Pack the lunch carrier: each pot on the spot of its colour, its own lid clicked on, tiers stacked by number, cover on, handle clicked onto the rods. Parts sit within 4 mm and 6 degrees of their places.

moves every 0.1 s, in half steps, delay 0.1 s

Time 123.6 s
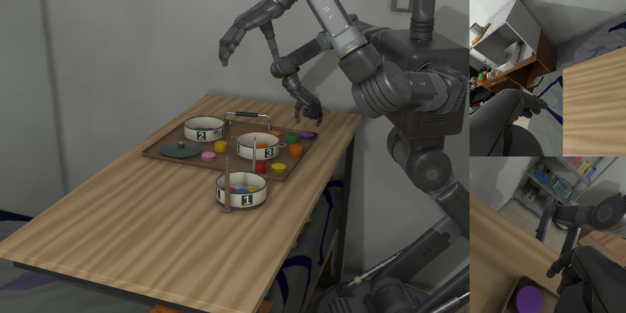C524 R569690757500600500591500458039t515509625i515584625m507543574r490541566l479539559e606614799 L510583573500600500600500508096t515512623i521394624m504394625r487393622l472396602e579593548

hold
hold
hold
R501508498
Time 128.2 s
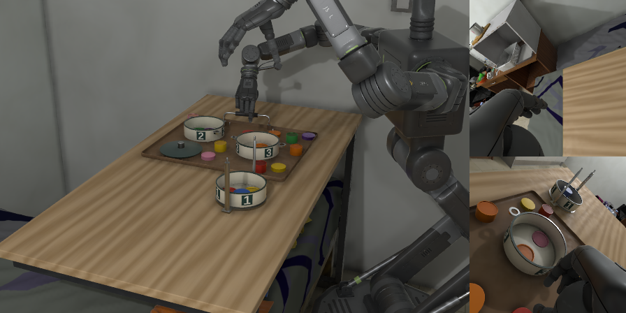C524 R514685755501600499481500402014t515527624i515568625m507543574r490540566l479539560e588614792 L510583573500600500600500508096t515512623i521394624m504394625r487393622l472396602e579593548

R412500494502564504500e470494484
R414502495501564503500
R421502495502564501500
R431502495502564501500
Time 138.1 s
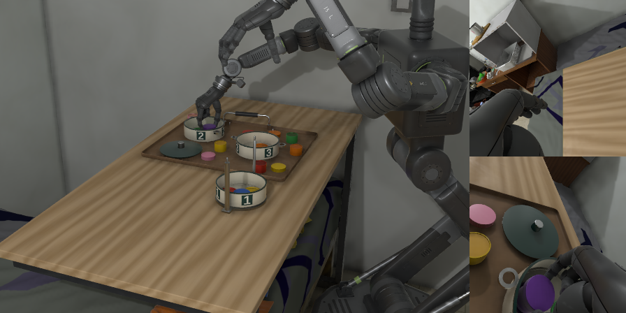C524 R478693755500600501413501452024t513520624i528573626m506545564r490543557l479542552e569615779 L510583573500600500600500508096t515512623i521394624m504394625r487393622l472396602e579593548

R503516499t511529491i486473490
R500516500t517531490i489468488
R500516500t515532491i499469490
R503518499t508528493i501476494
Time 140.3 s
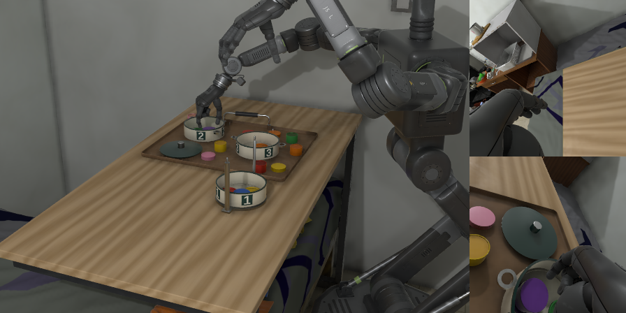C524 R478691755501600501413501451035t515512624i515581625m506544572r490542563l478540557e569615780 L510583573500600500600500508096t515512623i521394624m504394625r487393622l472396602e579593548

R501498498t500503500i500497500r500499502l501499502
R502500494t500508500i500491500
R502502489t500512500i500488500e492494494
R504502491t500511500i500489500
Rt499510500i500489500
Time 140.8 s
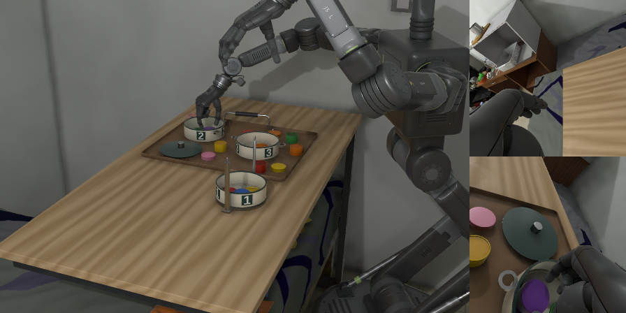C524 R478692754501600501413501451024t515519624i515573625m506544574r490541566l479539559e569614780 L510583573500600500600500508096t515512623i521394624m504394625r487393622l472396602e579593548

Rt500510500i501489500
Rt500510500i501490500
Rt500504500i500496500
Rt500504500i500497500
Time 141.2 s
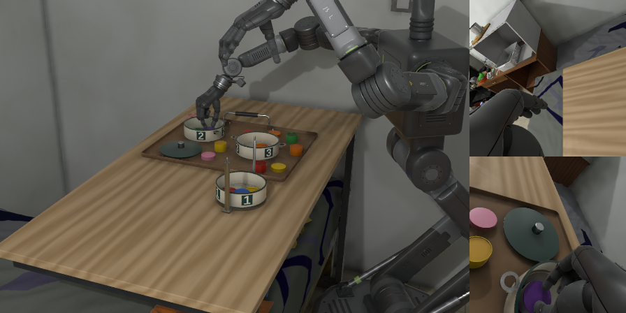C524 R478692753500600501413501451005t515532625i516560625m506544574r490541566l479539559e569614780 L510583573500600500600500508096t515512623i521394624m504394625r487393622l472396602e579593548

R503500499t500504499i500496499
Rt501515495i502485495m500500498r500500498l500500498
R501506498t500503499i500498499m500500501r500499500l500500501
R501512498t501510497i502492497m500500499r500500499l500500499
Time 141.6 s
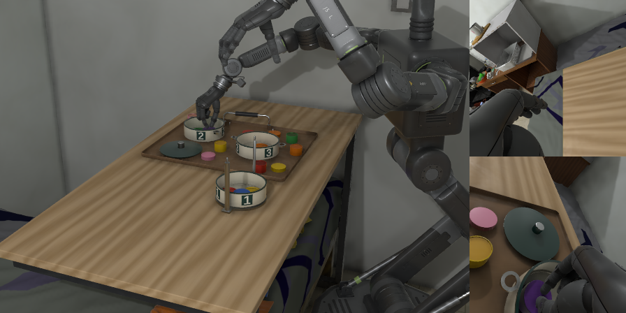C524 R478692753501600501413501451000t515539623i517552624m506544573r490541565l479539559e569614780 L510583573500600500600500508096t515512623i521394624m504394625r487393622l472396602e579593548

R503516499t500497502i499505502m500500501r500500501l500500501
R503520499t501500500i500501500
R503526499t501507498i501494498m500500498r500500498l500500499
R503532502t501510497i501491497m500500497l501500497
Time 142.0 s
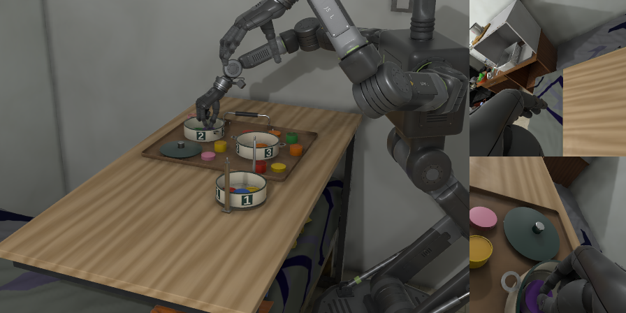C524 R478693753500600501412500452000t515540623i517553624m506544574r490540566l479539559e568615779 L511583573500600500600500508096t515512623i521394624m504394625r487393622l472396602e579593548

R504534501t501509497i501493497m500500497r500500497
Rt501507498i501495498m500500497r500500497l501501497
Rt500505499i500498500m500500497r500500497
Rt500503499i500499500m500500497r500500497l500500498
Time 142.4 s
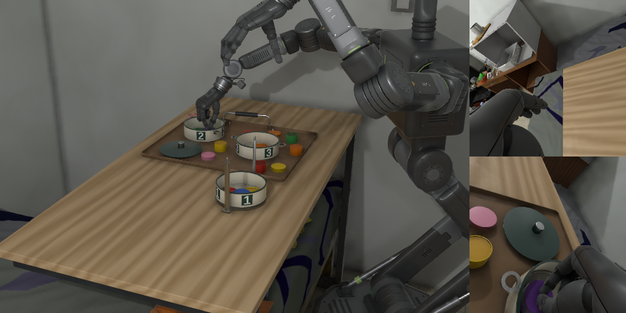C524 R478693753499600501412500452000t515540623i517551624m506544570r490540562l479539556e568616779 L511583572500600500600500508096t515512623i521394624m504394625r487393622l472396602e579593548

Rt500502499i500501500m500500497r500501498l500500498
Rt500501500i499503501l500501499
R503536502m500500501r499501501l500501501
Rt500505499i500499500
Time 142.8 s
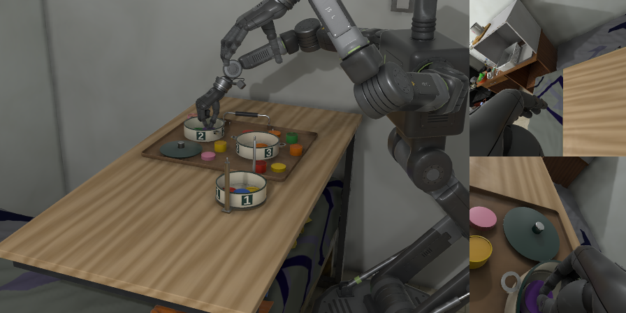C524 R478693753499600501412500452000t515539623i517550624m507544566r491541559l479540553e568616779 L511583572500600500600500508096t515512623i521394624m504394625r487393622l472396602e579593548

R504536501t500507498i500498499m500500499r500501499l500500499
Rt500505499i500499499r500501498
Rt500504500i500500499
Rt500504499i500499500
R503532502t500505499i500498500
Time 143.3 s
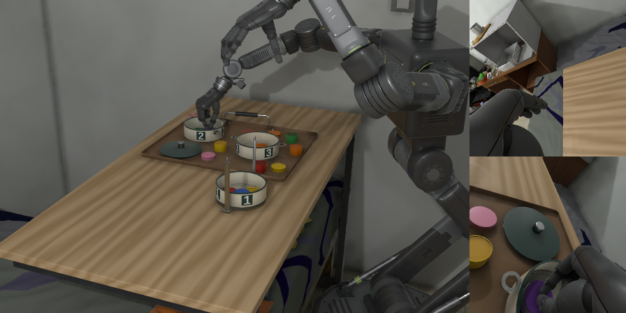C524 R478693753500600501412500452000t515540623i517552624m507544566r490542558l478541553e568616779 L511583572500600500600500508096t515512623i521394624m504394625r487393622l472396602e579593548

R503514502t500497500i499505501m500500502r500499501l500500501
R504492501t500483502i498520502m500498504r500500503l500499504
R507474500t500473501i498529501m500500507r500500504l500499503
R515458496t500474501i499528501r500499503
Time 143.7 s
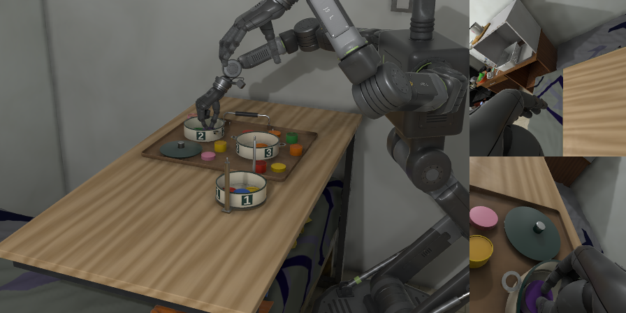C524 R478693753501600501413501451007t515530624i516563625m507543569r490542561l478540555e568615779 L510584573500600500600500508096t515512623i521394624m504394625r487393622l472396602e579594548

R543452483500496500500t500486500i500513500r500500502l500500502e531464526
R572454468500490500500t500495500m500500502r500500502e546464536
R593468458500486500500r500500502e559474542
R602486455500482500500i500499500r500500502l501500502e564488541
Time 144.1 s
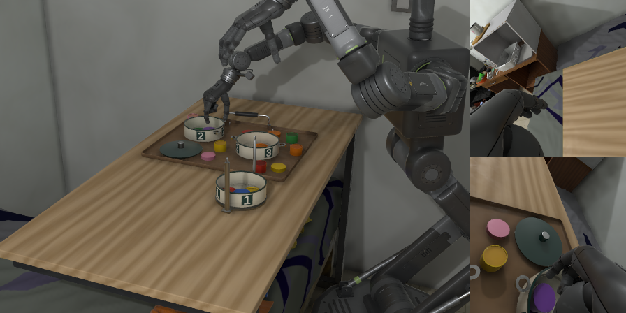C524 R488684749500600501415501448037t515511625i515583626m507544574r490541564l478540558e575609784 L510583573500600500600500508096t515512623i521394624m504394625r487393622l472396602e579593548

R609500452498480499500e560496536
R610502451498482499500r500499501e564504533
R608506450498484499500r500499501e562516529
R607504451500484500500
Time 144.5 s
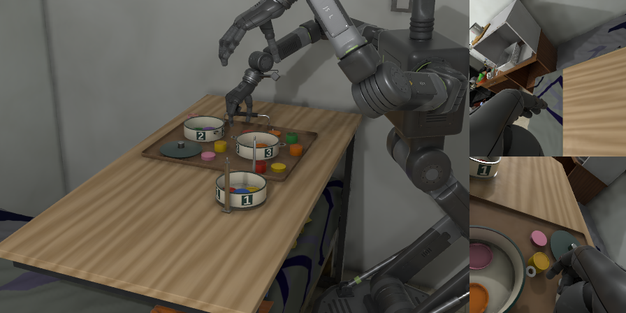C524 R506684741500600501421501439036t515511625i515582626m507543574r490541565l479540559e588608792 L510583573500600500600500508096t515512623i521394624m504394625r487393622l472396602e579593548

R609504452500482500500
R609504452498482499500
R609506452498482499500
R607506451498482499500
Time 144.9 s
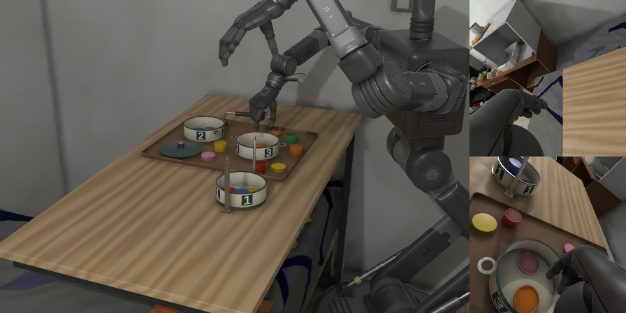C524 R530685730500600501430500429036t515511625i515582626m507543574r490540566l479540559e600611797 L510583573500600500600500508096t515512623i521394624m504394625r487393622l472396602e579593548

R600508454500482500500
R597508456500482500500
R573512467498488499500
R549512477499494497500
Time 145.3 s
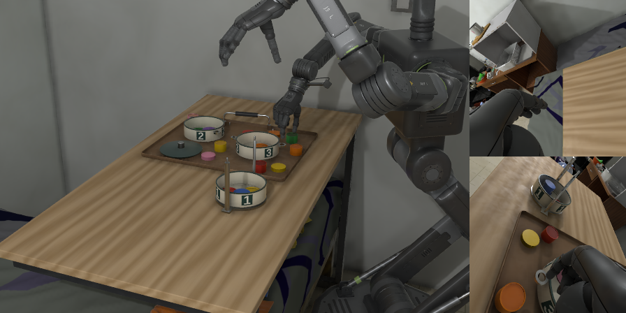C524 R550687721499600500439500421036t515511625i515582626m507543574r490540566l479540559e609613799 L510583573500600500600500508096t515512623i521394624m504394625r487393622l472396602e579593548

R525510488
hold
hold
R500498500
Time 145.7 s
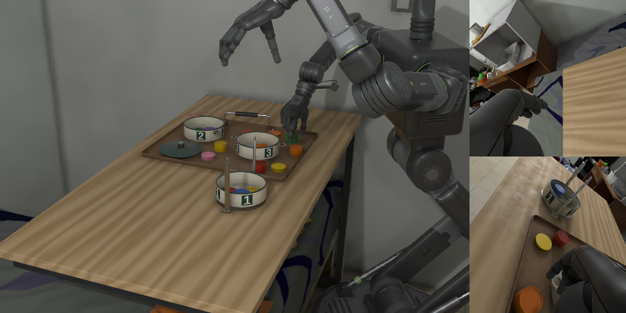C524 R555688719500600500440500420036t515511625i515582626m507543574r490540566l479540559e610614799 L510583573500600500600500508096t515512623i521394624m504394625r487393622l472396602e579593548

hold
R500504500
R500516500
R501530498
R501542498
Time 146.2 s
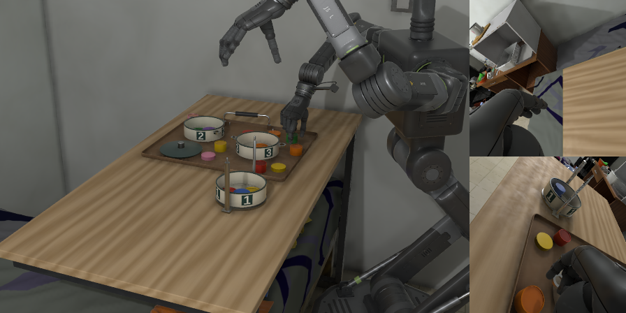C524 R555690719500600500440500420036t515511625i515582626m507543574r490540566l479540559e610614799 L510583573500600500600500508096t515512623i521394624m504394625r487393622l472396602e579593548

R500544500
R500538500
R500524500
hold
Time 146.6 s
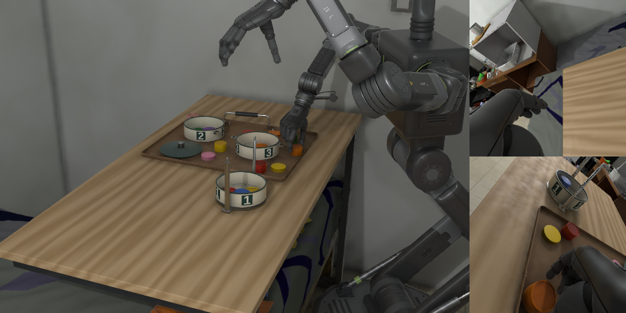C524 R554699719500600500440500420036t515511625i515582626m507543574r490540566l479540559e605615798 L510583573500600500600500508096t515512623i521394624m504394625r487393622l472396602e579593548

hold
hold
Rt500505500i500495500
Rt500511500i500489500
Rt500511500i500488500
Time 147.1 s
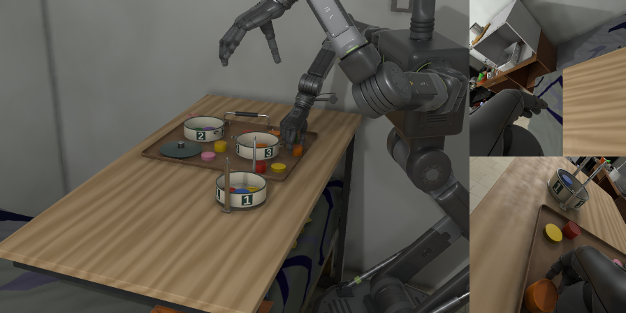C524 R554700719500600500440500420032t515514625i515579626m507543574r490540566l479540559e604615798 L510583573500600500600500508096t515512623i521394624m504394625r487393622l472396602e579593548

Rt500511500i500489500
Rt500501499i500497499
Rt500506498i501492498m500500499r500500499l500500499
Rt501512497i502487496m500500497r500500497l500500497
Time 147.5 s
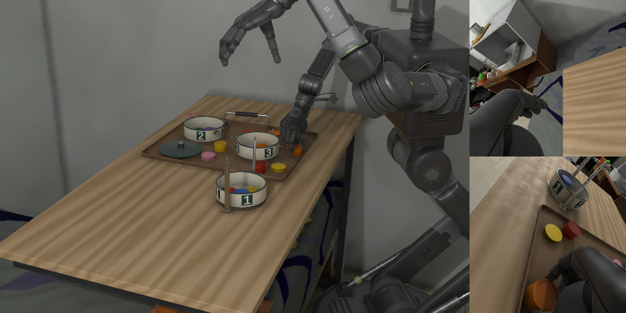C524 R554699719500600500440500420024t515519625i515572626m507543574r490540566l479540559e604615798 L510583573500600500600500508096t515512623i521394624m504394625r487393622l472396602e579593548

Rt501515497i502486497
R501490498t501515497i501486497m500500497r500500497l501500497
R501474498m500500497r500500497
R494450501499502502500i502486497m500500497r500500497l501501498
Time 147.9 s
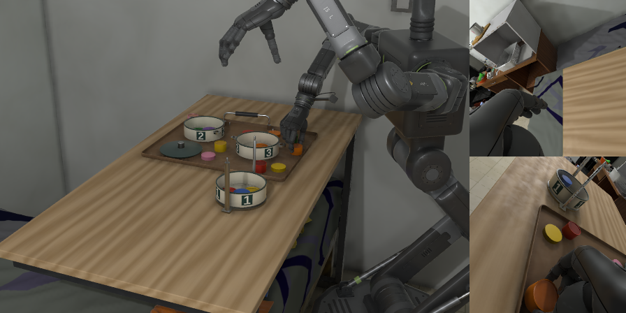C524 R554699719500600500440500420022t515520624i515571625m507544570r490540562l479540556e604615798 L510583573500600500600500508096t515512623i521394624m504394625r487393622l472396602e579593548

R486428507m500500497r500500497l500500498
R477428509500516500500
R474446509501538498500m500500497r500501497l500500498
R468470512500556500500
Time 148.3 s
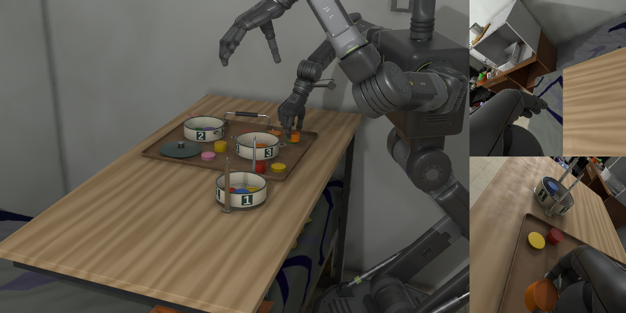C524 R552687720500600500437500423022t515520624i515571625m507544567r490540559l479540554e610614799 L510583573500600500600500508096t515512623i521394624m504394625r487393622l472396602e579593548

R460482517500562500500i501485497m500500497l500501498
R454490518500564500500m500501498r499501499
R452492518500564500500
R452496518500564500500
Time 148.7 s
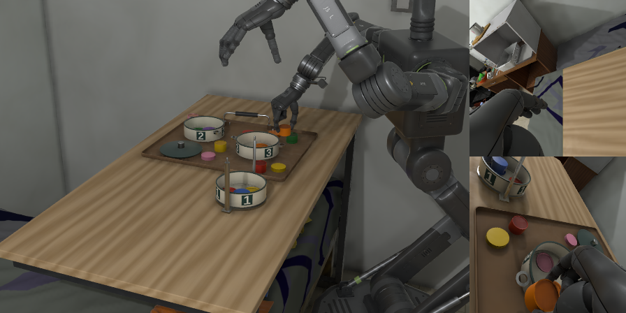C524 R543683724500600500409500459023t515520624i515571625m507544564r490541557l478541551e607613799 L510583573500600500600500508096t515512623i521394624m504394625r487393622l472396602e579593548

R453500519500562500500m500501499r500501499l500501499
R453502519502564501500
R454504518502564501500e428498474
R459504514499562502500e431496471
